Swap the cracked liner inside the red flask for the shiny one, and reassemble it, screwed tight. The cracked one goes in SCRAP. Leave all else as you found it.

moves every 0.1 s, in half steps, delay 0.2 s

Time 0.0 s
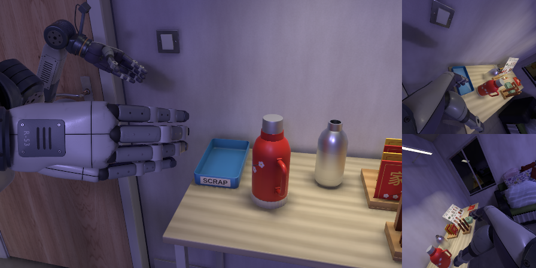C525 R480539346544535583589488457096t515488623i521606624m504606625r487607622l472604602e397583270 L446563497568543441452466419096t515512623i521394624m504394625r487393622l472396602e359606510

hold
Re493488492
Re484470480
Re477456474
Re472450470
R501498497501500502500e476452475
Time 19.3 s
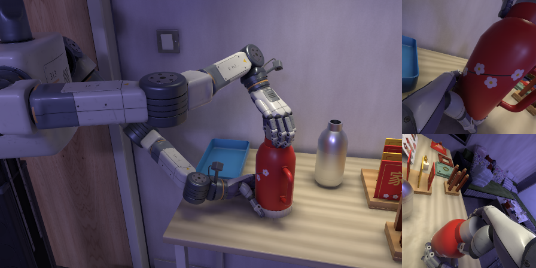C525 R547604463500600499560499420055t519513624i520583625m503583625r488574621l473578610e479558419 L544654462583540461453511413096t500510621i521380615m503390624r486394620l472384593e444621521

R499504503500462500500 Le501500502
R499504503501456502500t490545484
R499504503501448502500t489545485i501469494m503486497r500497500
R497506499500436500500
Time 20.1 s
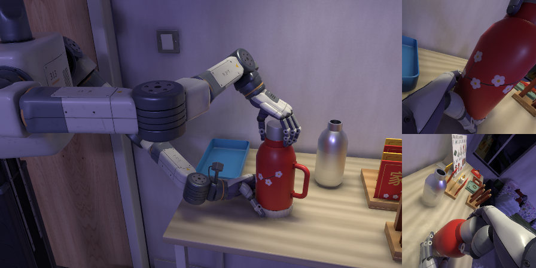C525 R547604463500600499596499471056t513514624i522583625m505585625r487577622l472578610e479557399 L544653462583540461454512412096t500509621i521380615m503389624r486394620l472384593e444621521

R497504497501400502500t507545486i498472494
R497504497501404502500t508544486r501492498e489506466
R497504499501408502500
R499504498501410502500t508544487i497473495m499483497
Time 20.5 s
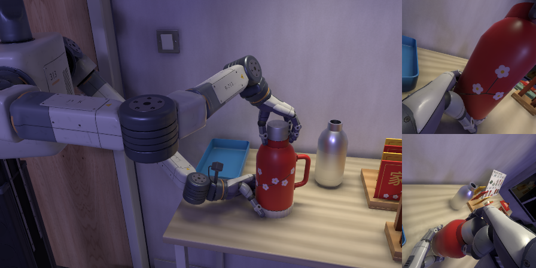C525 R546604463501600499592500539055t508513624i523582625m506585625r487578622l472578610e475560386 L544654462583540461453511413096t500509621i521380615m503389624r486394620l472384593e444621521

R499506498501416502500
R499506498501424502500
R498504501501450502500
R498506501500476500500t506545486i499472494r501494499
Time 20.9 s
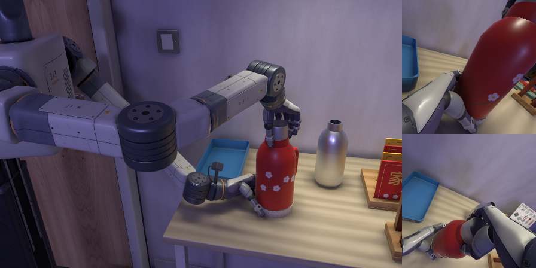C525 R546604463500600500552500585056t511513624i521582625m504584625r487576621l472578610e475563386 L544653462583540461453511413096t500509621i521380615m503389624r486394620l472384593e444621521

hold
R500506500
hold
hold
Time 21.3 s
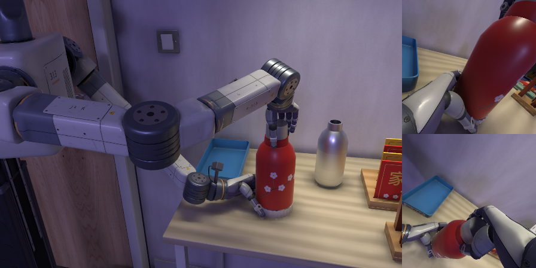C525 R546604463501600500532500595056t513512624i521582625m504584625r487576621l472578610e476564390 L544653462583540461453511412096t500509621i521380615m503389624r486394620l472384593e444621521

Lt500477504m501516502r501512502
Rt506545486i499473494 Lt500496501m500503501r500502501l500499500
R500508500 L502498499t500502499i500498498m500498499r500498500l500498498
Lt500503499i500496497m500496498r500496500l499497496
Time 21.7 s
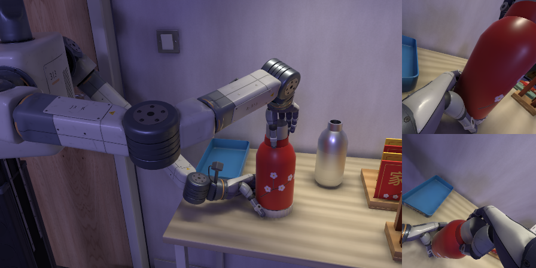C525 R546604463500600500532500595056t513512624i521582625m504584625r487575621l472578610e476564390 L544653462583540461453511412096t500509621i521380615m503389624r486394620l472384593e444621521

Lt502507497i500492493m500492495r500490496l499494494
Lt507518490i500493494m501488490r501481488l498493492
Lt509518491m501491492r501486490l499496496
Rt506545486m500485497 Lt509511494i500499500m501495496r501493494l501502502
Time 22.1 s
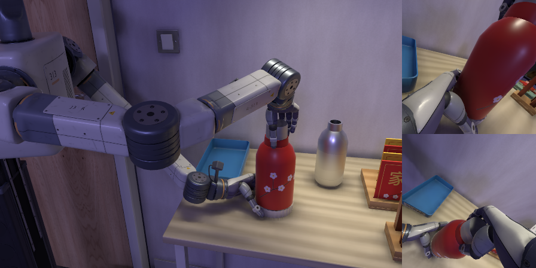C525 R546604463501600500532500595056t514512624i521582625m504583625r487575621l472578610e476564390 L545653462583540460453511413096t501515619i521374610m503383620r486386618l471379588e444621521

L501502502t508503499i500504503l501504504
Lt506500499i500506505r501501501
Lt503500499m500501500
Lt502500500l500501501
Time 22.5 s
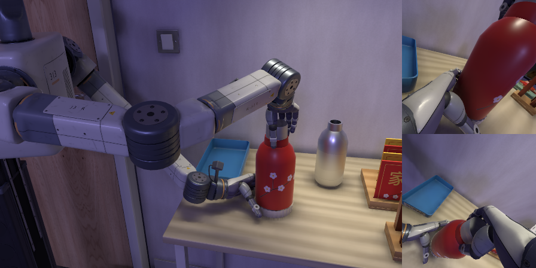C525 R546604463501600500532500595056t514512624i521582625m504583625r487575621l472578610e476564390 L545653462582540460453511413096t511530613i521372609m504376614r487376610l471379588e444621521

Li500501501
L500498500
L497492503
L486478509
R501510502 L472462517
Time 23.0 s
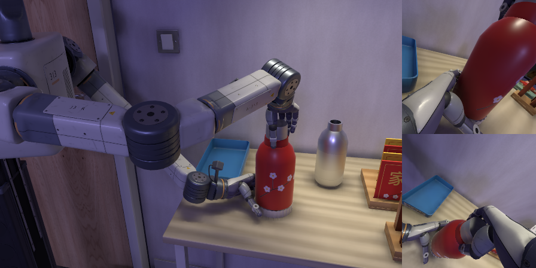C525 R546604463501600500532500595056t514512624i521582625m504583625r487575621l472578610e476564390 L544653462582540460453511413096t515530613i521377613m504377614r488376611l471381590e444621521

L457442527
R499510503 L446426533500500504500e487506567
L442416539502500516500e494496569
L443412541506502526500e501490559
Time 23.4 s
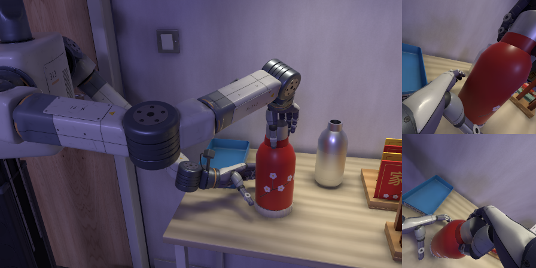C525 R546604462501600500532500595056t514512624i521582625m504583625r487575621l472578610e476564390 L538643466582541460453511413096t515530613i521377613m504377614r488376611l471381590e441623529

R500512500 L444412543507502529500e505486547
Rt507545486i498474495r501496500 L447418540507502529500e510482537
L453428535506502526500e512482525
R501514502 L464442529504502522500e513484517
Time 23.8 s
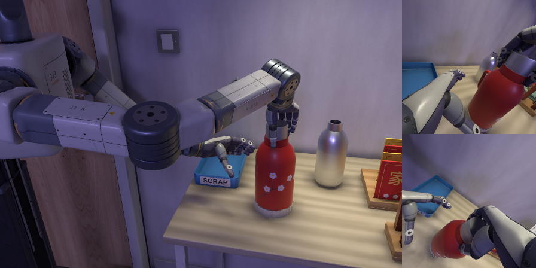C525 R546604463501600500532500595056t514512624i521582625m504583625r487575621l472578610e476565390 L525626474574555461451505413096t515530613i521377613m504377614r488376611l471381590e441621541

Rt504545485i499473494m501486497r501500500 L472456523504502516500e512488510
L484470515502500510500e510490505
R500512500 L495486508502500506500
R500510500499494503500t503547484i500472494r501497499
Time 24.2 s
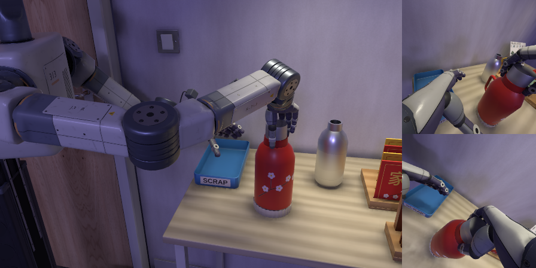C525 R546604463501600500532500595056t517512624i520582625m503582625r487575622l472578610e476565390 L517616480565566462449501414096t515530613i521377613m504377614r488376611l471381590e443618545

R500510500499478503500m501485497r501495499
R500510500498462501500
R500510500498446501500 L500500500
R502510499498438501500t501547484r500497500
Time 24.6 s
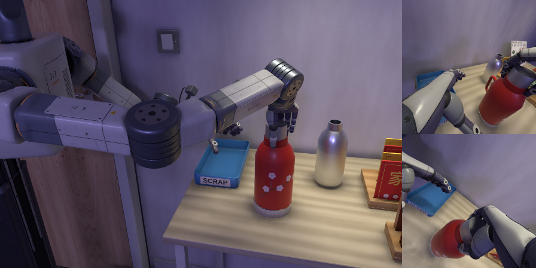C525 R546604463500600500522500597055t518512624i520582625m503582625r488575621l472578610e477565392 L517615480564567463449501414096t515530613i521377613m504377614r488376611l471381590e444617546

R502510499501444502500
R499504498501458502500 L503502501
R499492498498476501500t500547485m502486497r501499500
R500484500498500501500
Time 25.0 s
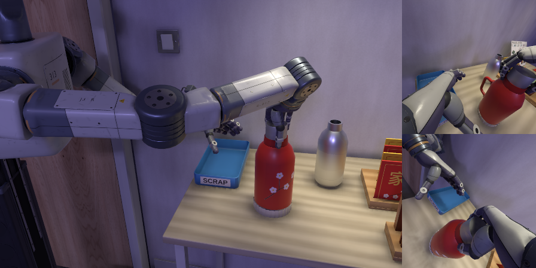C525 R546604462500600501485500599055t518512624i520582625m503582625r487575622l472578610e479562406 L516614480564567463449501414096t515530613i521377613m504377614r488376611l471381590e444617545

R502484499498530501500e495504442
R499488498500552500500t501545485r500496499e490512407
R497492499499572498500t501545486i499473494r500494498e484514395
R496492501501588497500e481506398
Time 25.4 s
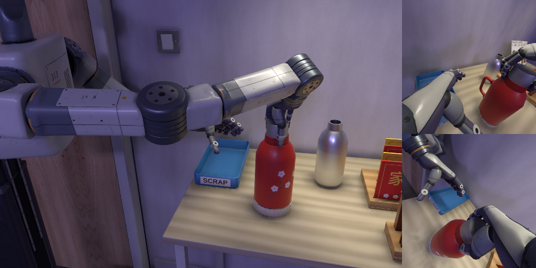C525 R546603463499600499492501600055t515512624i520582625m504583625r488576622l472578610e479561407 L517615480564567462449500414096t515530613i521377613m504377614r488376611l471381590e444618546

R497494503502594499500e479492416
R500494504502594499500
R500494504502590499500
R500494504502592499500
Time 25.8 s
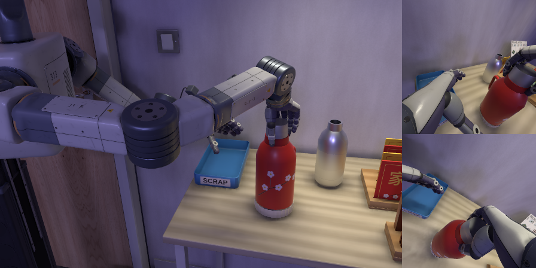C525 R546603462500600499550501587056t514512624i520582625m504583625r487575621l472578610e476562388 L517615480564567462449501414096t515530613i521377613m504377614r488376611l471381590e444617546

R501494502502594499500
R501494502499598498500
R503496501499608498500
R503494503499614498500
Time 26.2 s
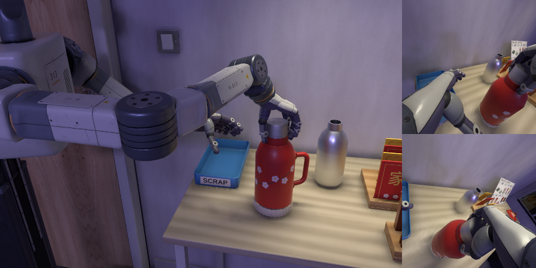C525 R546602463499600500588501547056t514512624i520582625m504583625r487575621l472578610e475557385 L517615480564567463449501414096t515530613i521377613m504377614r488376611l471381590e444617546

R503494501500618500500t503544486i500474495r501494499
R502494499500618500500e514490610
R502496499500620500500
R499496498498612501500
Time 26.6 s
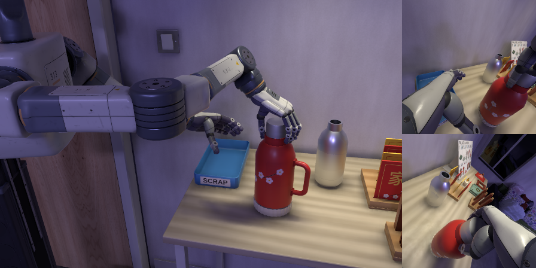C525 R547602463500600500592500462056t514512624i520582625m504583625r487575621l472578610e478555399 L517615480564567463449501414096t515530613i521377613m504377614r488376611l471381590e444617545

R496496500498596501500
R496502500498568501500
R496516500498534501500
R497522497
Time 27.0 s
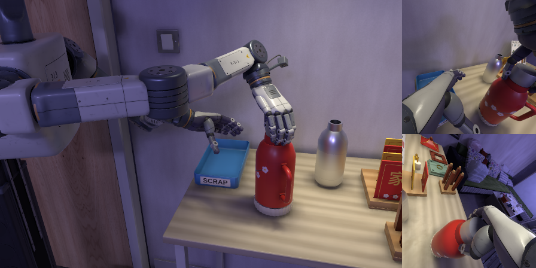C525 R547602463501600500544500410056t514512624i521582625m504583625r487575621l472578610e479555422 L517615480564567463449500414096t515530613i521377613m504377614r488376611l471381590e444618545

hold
hold
hold
hold
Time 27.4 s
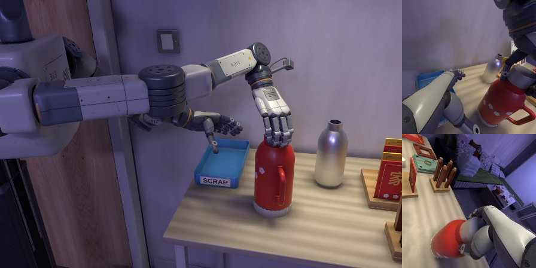C525 R547604463501600500536499407056t515512624i521582625m504583625r487575621l472578610e477557429 L516614480564567463449501414096t515530613i521377613m504377614r488376611l471381590e444618545

R499510498
hold
R499510498501486502500
R497510499499460503500t503545486i499473494r501495499e511496444
R497510499499428503500e513494405
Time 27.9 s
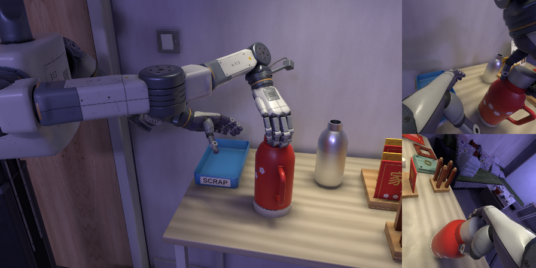C525 R547604463501600500536499407056t515512624i521582625m504583625r487575621l472578610e477557429 L517615480564567462449501414096t515530613i521377613m504377614r488376611l471381590e444618545

R497510499499402503500e508496381
R497510499501388502500e501502373
R497510499499382503500e492504377
R497510499499380503500e486506390
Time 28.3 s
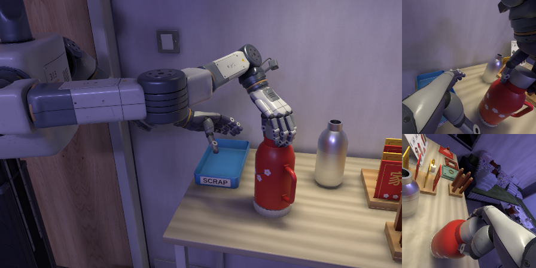C525 R547604463501600499572499430056t516512624i521582625m504583625r488575621l472578610e479555413 L516614480564567462449501414096t515530613i521377613m504377614r488376611l471381590e444618546

R497510499499380503500e479510401
R497510497501384502500e479510418
R497510497501396502500e482512443
R497510499501404502500e486518464
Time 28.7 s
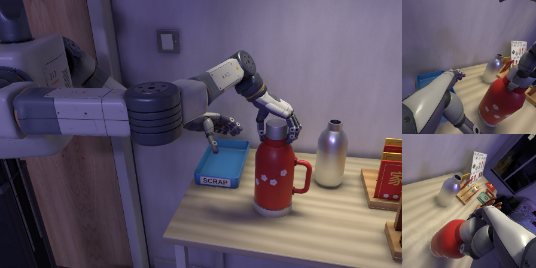C525 R546604463500600499600500505056t516512624i521582625m504583625r488575621l472578610e477556392 L516615480564567462449501414096t515530613i521377613m504377614r488376611l471381590e444618546

R497510499501408502500e496528489
R497510497501410502500e500532504
R499510496501410502500e505530524
R499510496501406502500
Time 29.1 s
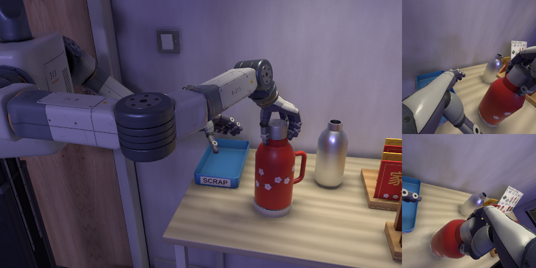C525 R546604463500600499574501567056t516512624i521582625m504583625r488575621l472578610e475558384 L517614480564567463449501414096t515530613i521377613m504377614r488376611l471381590e443617546

R499510498500402500500
R499510498500410500500
R499510498499422503500
R500504500499440503500
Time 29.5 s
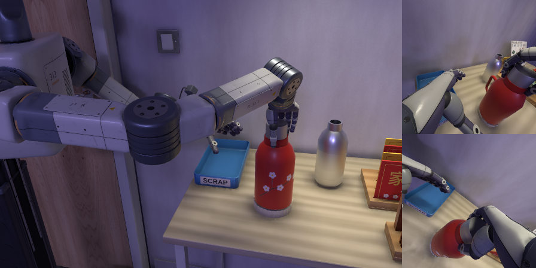C525 R546604463500600499520500598056t516512624i521582625m504583625r488575621l472578610e477563393 L516614480564567463449501414096t515530613i521377613m504377614r488376611l471381590e444618545

R498492501500466500500
R500484500500496500500t500545486i499474495r500496500
R499484498500528500500
R497488499500552500500e490512407
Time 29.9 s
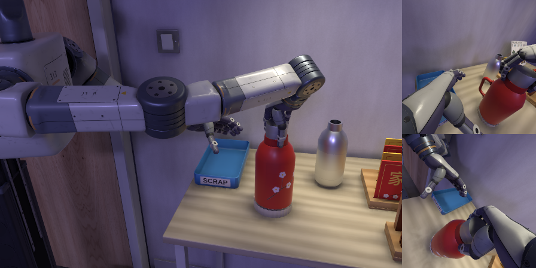C525 R546603463500600500479500598056t516512624i521582625m504583625r488575621l472578610e479560412 L517615480564567463449501414096t515530613i521377613m504377614r488376611l471381590e444618545

R496494500499574498500e483510389
R499494503501588497500
R498494505502594499500
R498492505504594499500t504544487r501495499e484472442
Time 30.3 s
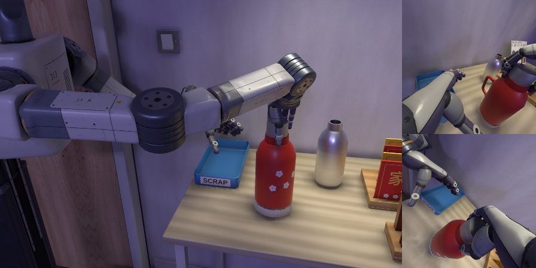C525 R546602462500600498511502599056t513512624i521582625m504583625r487576622l472578610e478561397 L517615480564567462449501414096t515530613i521377613m504377614r488376611l471381590e444618545

R499492503502592499500e491462465
R499494503502592499500e498478488
R501496502502594499500
R501496504500598500500
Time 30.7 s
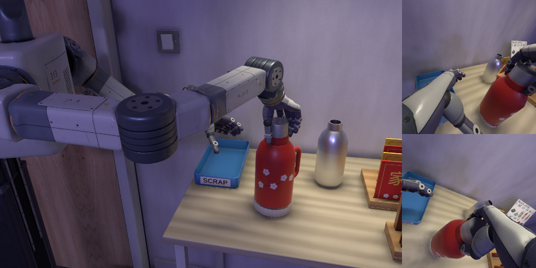C525 R546602463500600499569501573056t514512624i521582625m504583625r487576622l472578610e475557384 L517615480564567463449501414096t515530613i521377613m504377614r488376611l471381590e444617546

R503494503500608500500
R501494504500614500500
R503494501499618498500
R502496499497618499500e516494614
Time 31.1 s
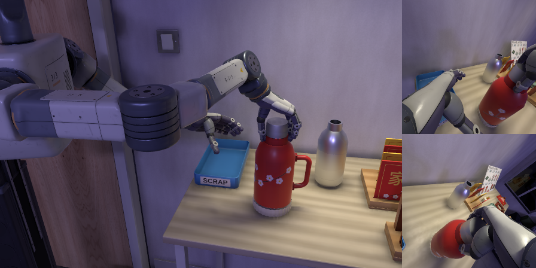C525 R546602463499600500599501512056t514512624i521582625m504583625r487576622l472578610e477554390 L517615480564567463449501414096t515530613i521377613m504377614r488376611l471381590e444618545

R501496497498618501500
R499496498498610501500
R496498500498596501500
R496504500498568501500
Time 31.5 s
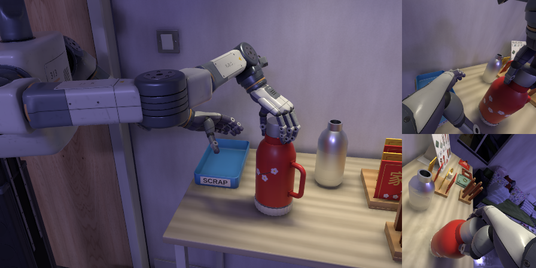C525 R547601463501600500577500436056t514512624i521582625m504583625r487576622l472578610e479553410 L517614480564567463449501414096t515530613i521377613m504377614r488376611l471381590e443617546

R496516500499536503500
R497522497501498502500t505544486m500486497e499506498 Le502500499
R497512499500460500500e510500443
R496512500501428502500t504545486i499473494e511496404
